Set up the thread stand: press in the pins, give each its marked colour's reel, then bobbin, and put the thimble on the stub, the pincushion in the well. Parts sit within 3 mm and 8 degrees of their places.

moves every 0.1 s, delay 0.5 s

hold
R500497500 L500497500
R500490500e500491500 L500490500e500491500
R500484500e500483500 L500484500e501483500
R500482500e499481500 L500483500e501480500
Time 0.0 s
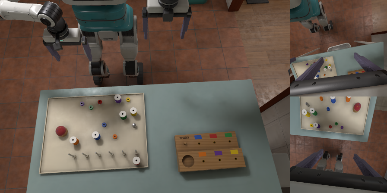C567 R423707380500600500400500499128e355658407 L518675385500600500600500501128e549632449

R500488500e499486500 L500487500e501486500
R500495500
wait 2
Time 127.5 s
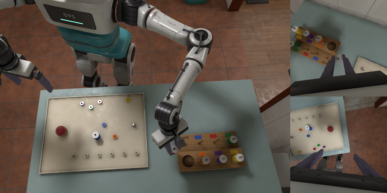C567 R390700343500600500403500525128e331650387 L538727286519594472418499443031e553668375

L549496511
L543502509
L528508506
L513512503
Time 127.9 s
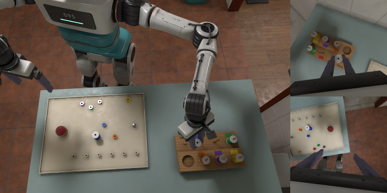C567 R390700343500600500403500525128e331650387 L560721292519594472419500442031e558670384

L504509501
hold
hold
hold
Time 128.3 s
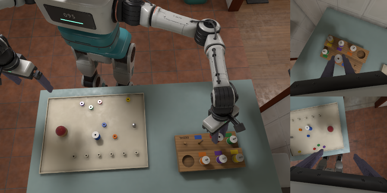C567 R390700344500600500403500525128e331650387 L577721295520594473420500441031e560672388

L500503500500499501500
L500505500
L500506500
L500506500
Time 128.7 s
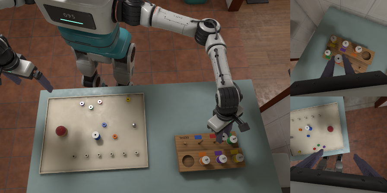C567 R390700344500600500403500525128e331650387 L579724296521594472420500441031e561673388

L500506500
L500506500
hold
hold
L499500500
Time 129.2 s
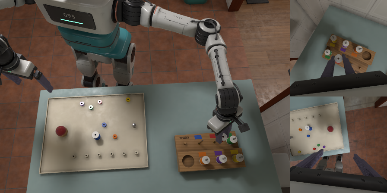C567 R390700343500600500403500525128e331650387 L579726296520594473420500440031e561673389

hold
L500502500
L500509500
L500518500
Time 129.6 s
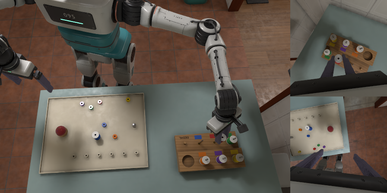C567 R390700343500600500403500525128e331650387 L579728296520594473420499440031e561674389

L500525500
L500528500
L500525500
L500519500
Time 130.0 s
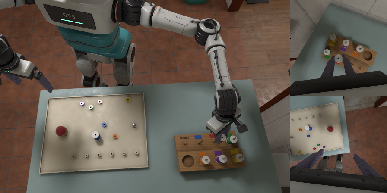C567 R390700344500600500403500525128e331650387 L579728296520594473420499440031e561674389

L500511500
L500505500501500500511
hold
hold
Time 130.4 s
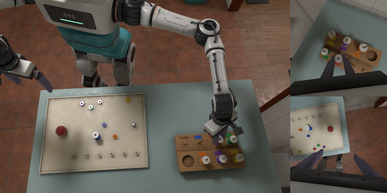C567 R390700343500600500403500525128e331650387 L579741296520594473420500440031e561675389

hold
hold
hold
hold
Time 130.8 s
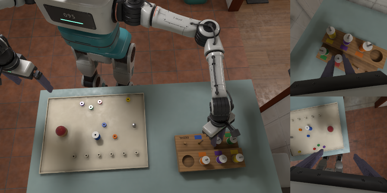C567 R390700344500600500403500525128e331650387 L579744296520594473420500440031e561675389

hold
L500490500
L500478500500500500504
L499469500
L497467501
L486473501500501500500
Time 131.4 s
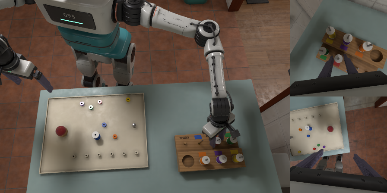C567 R390700343500600500403500525128e331650387 L579743296520594474420500440042e561675389

L472484501500502500500
L460494502500502500500
L451500502500502500500
L448503503500503500500
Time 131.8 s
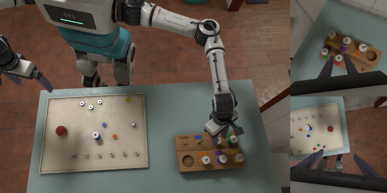C567 R390700344500600500403500525128e331650387 L579732296520594473420500440046e561674389

L447504503
L447504503500502501500
L448504503501503501500
L448504503501503500500e491492484
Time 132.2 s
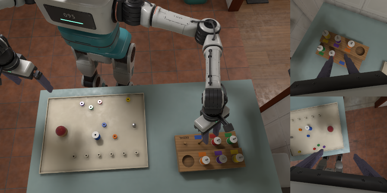C567 R390700344500600500403500525128e331650387 L562728297520594472418500442046e561674389

L448505502500503500500
L447503502500503501500
L447504503500503501500
L448504503500503501500
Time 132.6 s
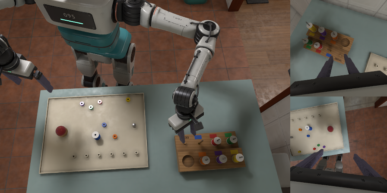C567 R390700344500600500403500525128e331650387 L539729298518594471416500445046e559673385

L448504503500503500500
L448504503e477492472
L447504503500502501500e475490473
L447504503500503501500
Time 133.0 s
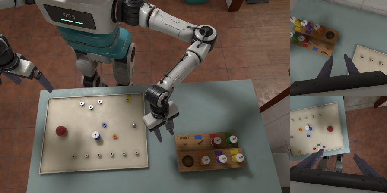C567 R390700344500600500403500525128e331650387 L516731299517594470414500449046e554670376

L448503503500503500500
L448503503500503500500
L448503503500503501500
L448504502500503501500e462496478
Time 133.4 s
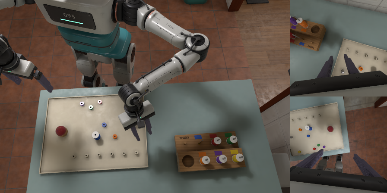C567 R390700343500600500403500525128e331650387 L493733301516594470412500452046e544667364

L448504502500503500500e460495480
L450505503500503500500e458499482
L455509503e463502486
L470512501500501501500
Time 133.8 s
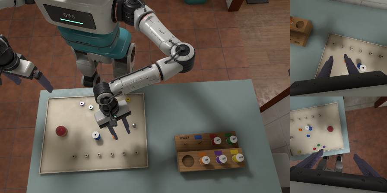C567 R390700344500600500403500525128e331650387 L467734302515594469410500456046e529665352

L485513500500501501500
L495508500
L499503500
hold
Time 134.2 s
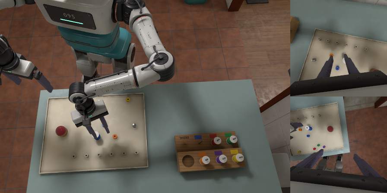C567 R390700344500600500403500525128e331650387 L448737303515594469409501459046e511664344

hold
L501510500
L501519501
L501522500499501499500
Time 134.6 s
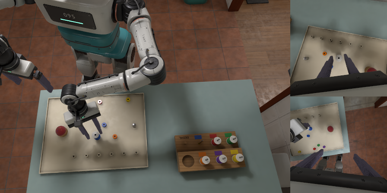C567 R390700344500600500403500525128e331650387 L444741303514594469408500460046e507666343

L500519500
L500511500500500500500
hold
hold
L500500500500500500481
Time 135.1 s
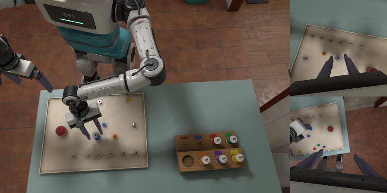C567 R390700343500600500403500525128e331650387 L445747304514594468408500460046e507669342

hold
hold
hold
hold
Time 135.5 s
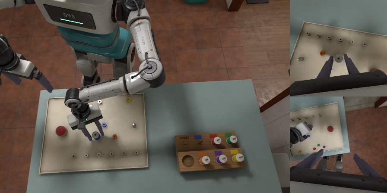C567 R390700344500600500403500525128e331650387 L445750304514594468408500460046e507671342

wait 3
L505492500
L512485499
L527482498500499500500
L541483497
L549484496500498500500e541491518
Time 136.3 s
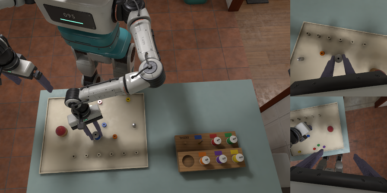C567 R390700344500600500403500525128e331650387 L445750304514594468408500460031e507671342

L551486496
L551487496500498500500
L552488496
L553489496500498499500
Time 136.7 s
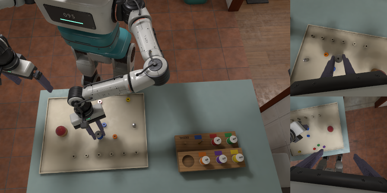C567 R390700343500600500403500525128e331650387 L453744303514594468409500460031e517668346

L553489496500498499500
L552489496500498499500
L552488496500498500500
L553488496500498500500e522502527
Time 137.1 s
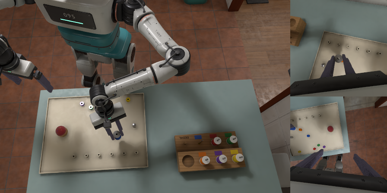C567 R390700344500600500403500525128e331650387 L475738301514594468410499457031e535667356

L553489496e519502526
L552489496500498499500
L552489496
L552489496500498499500
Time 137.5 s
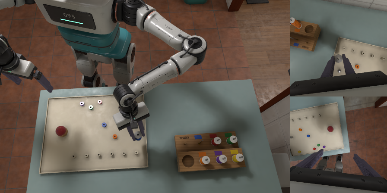C567 R390700343500600500403500525128e331650387 L501732299515594469411499455031e549669369

L552489496500498500500
L553489496500498500500
L552491496500498499500
L549493496
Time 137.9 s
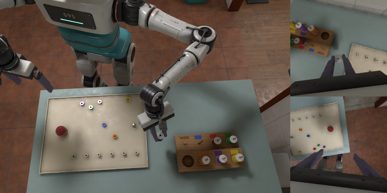C567 R390700344500600500403500525128e331650387 L522728298516594470412500453031e556671380

L544497496500498499500
L531502498
L516506499
L505505499
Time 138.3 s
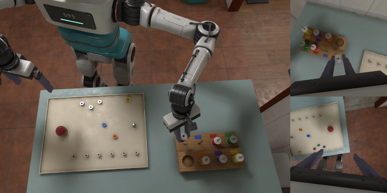C567 R390700344500600500403500525128e331650387 L548723296517594470413500450031e559672386

hold
hold
hold
L499502500499500500500
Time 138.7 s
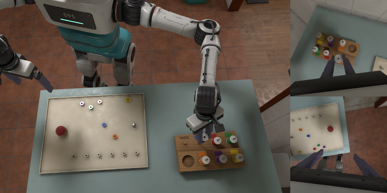C567 R390700343500600500403500525128e331650387 L561723295517594471414500449031e560673388

L499505500
L500506500
L500506499500500501500
L500507500
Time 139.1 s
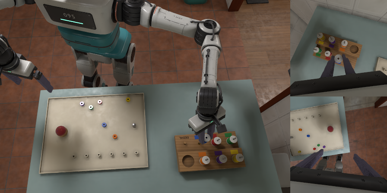C567 R390700343500600500403500525128e331650387 L562724295518594471414500449031e560673388

L500506500
L500504500
hold
hold
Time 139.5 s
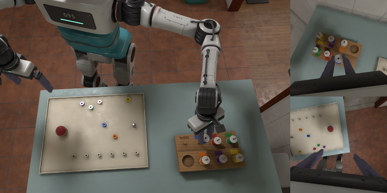C567 R390700344500600500403500525128e331650387 L561726294517594470414500449031e561674388

hold
L500509500
L500519500
L500526500
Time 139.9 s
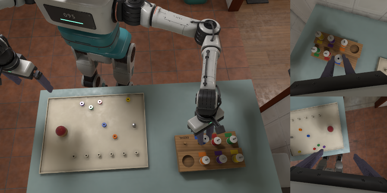C567 R390700343500600500403500525128e331650387 L561728294517594470414499449031e561674389

L500528500
L500524500
L500519500
L500511500
L500505500500500500511
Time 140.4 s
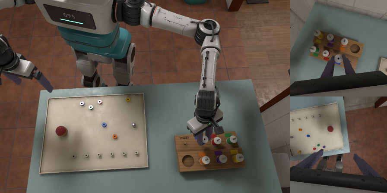C567 R390700344500600500403500525128e331650387 L561733294517594470414500449031e561675389

hold
hold
hold
hold
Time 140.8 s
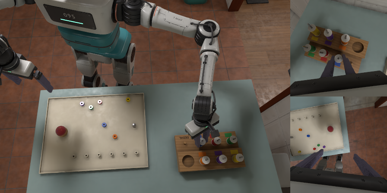C567 R390700343500600500403500525128e331650387 L562743294517594470414499449031e561676389

hold
L499489500
L499478500
L500471500
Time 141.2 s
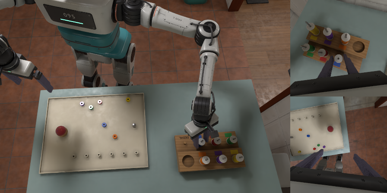C567 R390700343500600500403500525128e331650387 L561744294517594470414499449042e561676389

L499470501500501500492
L489477504500502500500
L476487509500503500500
L463495513500505500500
L454500516501507500500
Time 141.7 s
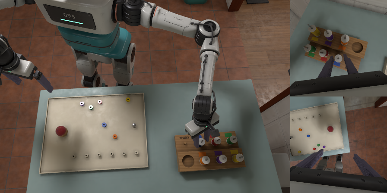C567 R390700344500600500403500525128e331650387 L561738294517594470414499449042e561675389

L450503518501507500500
L449505518500507500500
L449507518500507500500
L449507517501508501500
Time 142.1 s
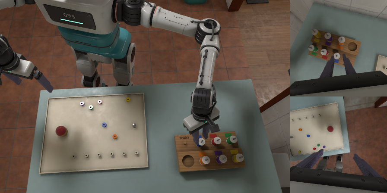C567 R390700343500600500403500525128e331650387 L554729297516594469412499452034e562675391

Re500501500 L449507517501508501500e496494489
L450507518501507501500
L449505518500507500500
L449508519501508500500
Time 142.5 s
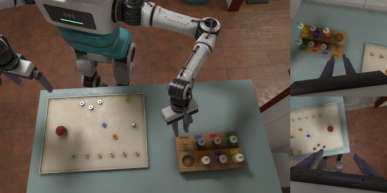C567 R390700344500600500403500525128e331650387 L532730305514593467408500462034e561675391

L449507517501508501500
L450507517501507501500
L450507518500507501500e480491471
L449506518500508501500e475488469
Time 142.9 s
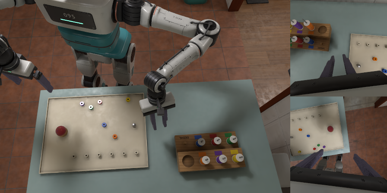C567 R390700344500600500403500525128e331650387 L510733313510594466404500472034e559673384

L449506518500508500500e471492466
L450507518501507500500e465494465
L450507518501507501500e461495467
L450506518500508501500e460495470
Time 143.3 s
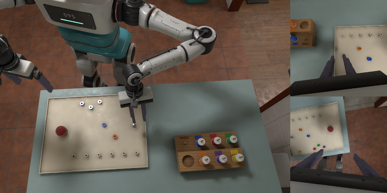C567 R390700344500600500403500525128e331650387 L488736320506594466401500483034e551669372

L449506518500508501500e454497471
L449507517500507500500e451497473
L450508517500507500500
L451508518501508501500
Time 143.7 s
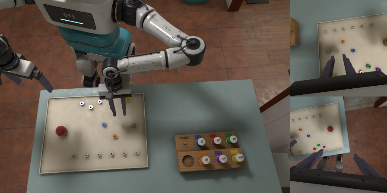C567 R390700343500600500403500525128e331650387 L466739328503594466400501494034e536666357

L452509517501508501500
L457511515500506501500
L471513511500504501500
L485512506500502501500
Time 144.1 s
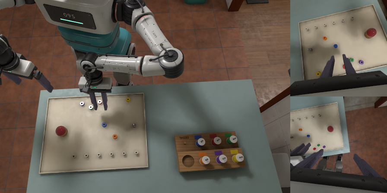C567 R390700343500600500403500525128e331650387 L441743337499594465400501507034e514665345

L495507502
L499502500500501500500
hold
hold
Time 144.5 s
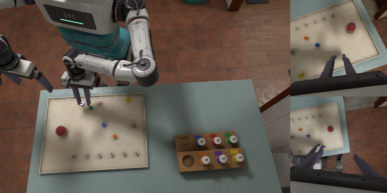C567 R390700343500600500403500525128e331650387 L424746343495594466401500515034e495668341

L501506500
L501512500500500501500
L500514500
L500512500
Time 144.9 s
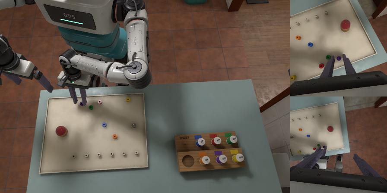C567 R390700344500600500403500525128e331650387 L422749344495594466401500517034e494669340

L500506500
L500502500
hold
L500500500500500500482
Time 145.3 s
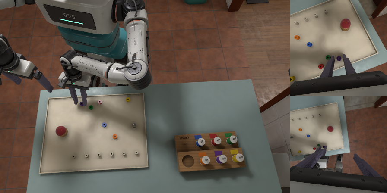C567 R390700344500600500403500525128e331650387 L422752344494594466401500517034e494672340

hold
hold
hold
hold
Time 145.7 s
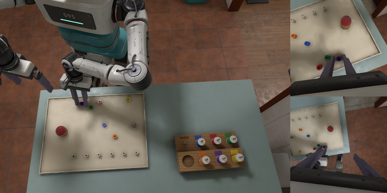C567 R390700344500600500403500525128e331650387 L422755344494594466401499517034e494673340

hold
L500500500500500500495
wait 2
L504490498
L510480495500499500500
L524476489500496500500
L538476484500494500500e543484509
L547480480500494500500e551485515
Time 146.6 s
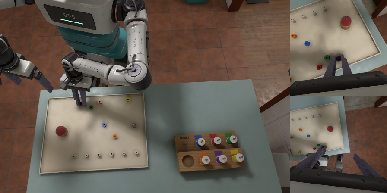C567 R390700344500600500403500525128e331650387 L422755344494594466401499517020e494673340

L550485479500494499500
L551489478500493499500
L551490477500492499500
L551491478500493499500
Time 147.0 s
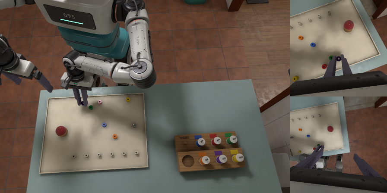C567 R390700343500600500403500525128e331650387 L432745339495594466401499512020e506667342

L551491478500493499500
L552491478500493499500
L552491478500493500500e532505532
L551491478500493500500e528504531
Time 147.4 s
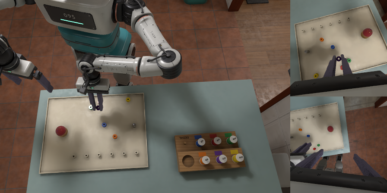C567 R390700343500600500403500525128e331650387 L454740330498594466400499502020e529665352

L551492478499493499500e521505527
L551492478499493499500e518507525
L551491477500493499500e515506522
L551491478500493499500
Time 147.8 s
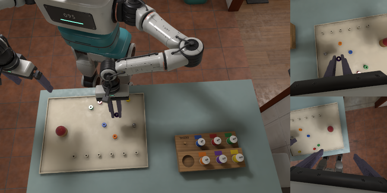C567 R390700343500600500403500525128e331650387 L474736322502594466400499493020e547668367

L551491478500493499500
L551491478499493500500
L551491478499493500500
L551491478500492499500
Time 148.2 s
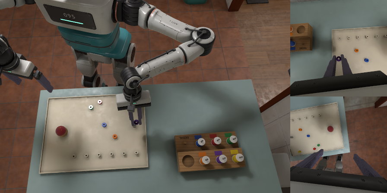C567 R390700343500600500403500525128e331650387 L496732312505594466402499483020e555670378

L551491478500492499500
L551491478499493499500
L551492478499493499500
L551491478499493499500
